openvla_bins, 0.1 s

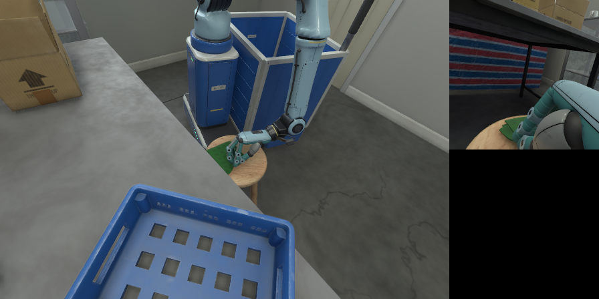R 48 52 796, -45 84 32, -89 -37 -28, 0, tips 13 56 146, 24 60 149, 5 73 148, -15 66 143, -33 69 129. Camera 1068, 10 -64 -76

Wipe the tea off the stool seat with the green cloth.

139 134 125 128 128 128 0 128 128 128 128 128 128 128 128 128 128 128 128 128 128 128
